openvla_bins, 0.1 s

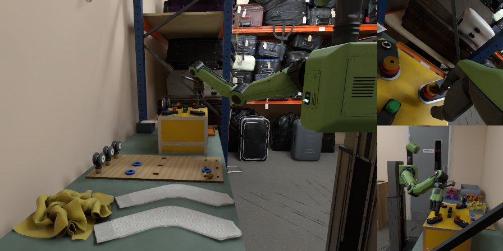R 56 -135 1394, 6 98 20, 13 -20 97, 15, tips 15 25 124, 15 66 125, 7 44 74, -10 40 66. Base. Camera 391, 0 -98 -20

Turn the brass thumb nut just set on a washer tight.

128 128 128 128 128 128 43 128 128 128 128 128 128 128 128 128 128 128 128 128 128 128
